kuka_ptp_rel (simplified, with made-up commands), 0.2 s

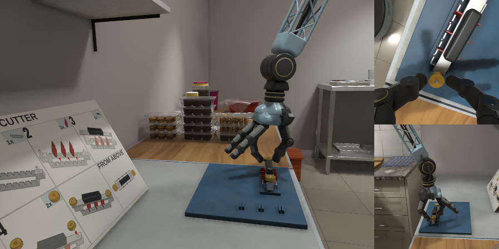R joints 37 42 16 115 -26 22 -1, 619 -235 68, 7 -1 -100, 100 0 7, 30, tips 0 -28 175, 30 125 157, 0 26 178, -30 123 158. Torso joints 478. Camera 1005 537 334, -16 -97 -19, -99 17 -2

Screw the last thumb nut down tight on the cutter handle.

PTP_REL {A1 0.00, A2 0.04, A3 -0.02, A4 0.00, A5 0.00, A6 -0.05, A7 -0.02}
GRIP(29.1)
SET_thumb({thumb_x 0.0, thumb_y 1.6, thumb_z 0.0})
SET_middle({middle_x 0.0, middle_y -1.6, middle_z 0.0})
